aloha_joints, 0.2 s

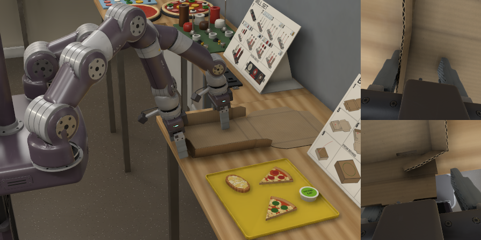R joints -32 45 7 104 -21 13 53, 441 33 981, 20 3 -98, 0 -100 -3, 94. L joints -1 72 4 50 -3 46 3, 645 186 957, 15 3 -99, 0 -100 -3, 62. Torso joints 833. Base. Camera 42 -1386 1896, 24 84 -49, 96 -28 -1
[-0.018, 1.259, 0.067, 0.875, -0.044, 0.797, 0.046, 0.66, -0.566, 0.793, 0.130, 1.816, -0.368, 0.226, 0.918, 1.00, 0.833, 0.000, 0.000, 0.000]

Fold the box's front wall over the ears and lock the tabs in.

[-0.027, 1.286, 0.068, 0.860, -0.076, 0.796, 0.072, 0.66, -0.523, 0.811, 0.092, 1.821, -0.179, 0.201, 0.708, 1.00, 0.832, 0.000, 0.000, 0.000]
